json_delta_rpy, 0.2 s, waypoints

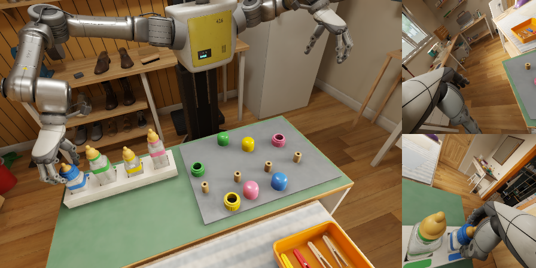R 485 -685 957, -1 -1 -100, 76 -66 0, 47, tips 13 18 134, 26 82 136, 7 82 135, -11 44 71. L 531 241 1096, 0 0 -100, -96 -29 0, 104, tips 9 10 133, 25 -112 135, 7 -113 135, -11 -113 131. Base. Camera 1024 -445 1413, -70 26 -66, 42 90 -9

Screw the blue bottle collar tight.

{"right": {"position": {"x": -0.5, "y": 0.1, "z": -0.5}, "rotation": {"roll": 0.0, "pitch": 0.1, "yaw": 0.0}, "grip": 0.27, "thumb": {"thumb_x": 0.8, "thumb_y": 4.0, "thumb_z": 0.0}, "index": {"index_x": 0.0, "index_y": -6.0, "index_z": 0.0}, "middle": {"middle_x": 0.0, "middle_y": -5.2, "middle_z": 0.0}, "ring": {"ring_x": 0.0, "ring_y": 0.2, "ring_z": -0.2}}, "left": {"position": {"x": -0.2, "y": -0.3, "z": 0.3}, "rotation": {"roll": -0.1, "pitch": -0.1, "yaw": 0.0}}, "base": {"forward": -0.1, "left": 0.0, "turn_left": 0.0}}
